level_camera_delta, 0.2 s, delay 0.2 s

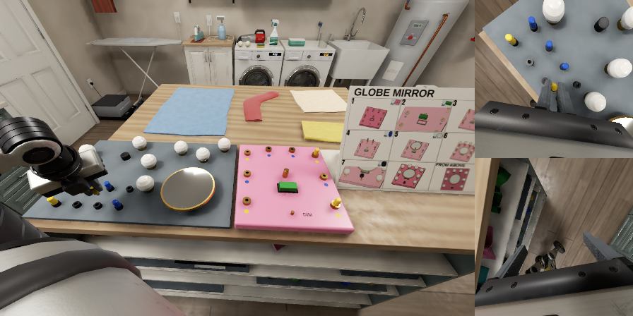R 464 335 -66, 15 98 10, 53 0 -85, 110. L -370 369 281, -20 94 27, 80 0 60, 12. Base. Head 28 43. Camera 1351, 0 68 73, 100 0 0

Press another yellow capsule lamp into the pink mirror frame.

R500500500 L581481553500516500488 B500500500
